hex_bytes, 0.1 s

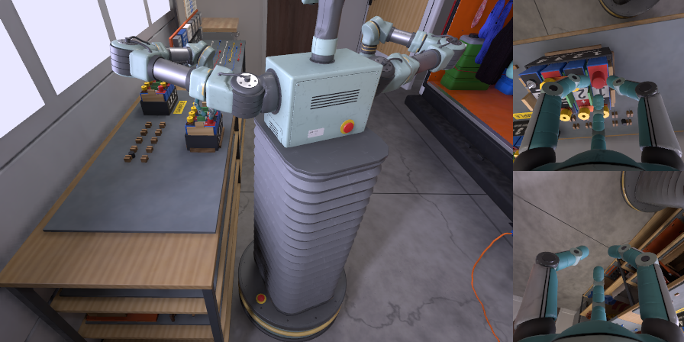R 472 498 1206, 0 100 0, -100 0 -2, 34, tips 0 -25 146, 22 12 147, -22 12 147. L -192 550 1037, 0 100 0, 37 0 -93, 29, tips 0 23 147, 20 -11 147, -20 -11 147. Base. Camera 729, 1 64 77, 100 -1 0

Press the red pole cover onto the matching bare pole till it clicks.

800800800800800800C1B8008008008008008008008008007FF7FE82D800800800CAB800800800800800800800800800800800800
